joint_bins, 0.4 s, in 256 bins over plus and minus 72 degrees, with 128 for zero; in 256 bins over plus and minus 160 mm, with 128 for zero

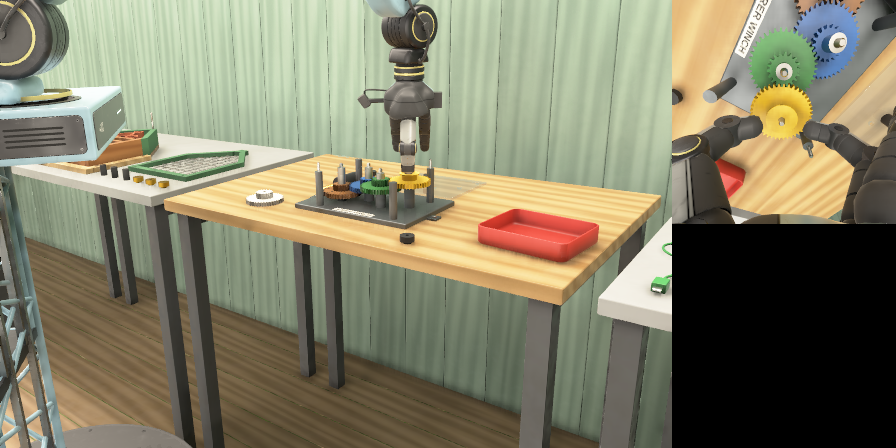R joints 1 45 15 100 -15 37 -48, 736 138 100, 1 4 -100, 33 94 4, 46, tips 0 -37 161, 30 125 156, 0 32 160, -30 126 156. Torso joints 544. Base. Camera 354 -1092 387, 17 94 -30, 98 -19 -3

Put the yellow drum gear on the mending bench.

127 131 127 128 127 125 128 78 128 128 127 128 128 128 128 129 129 128 128 128 128 128 128 128
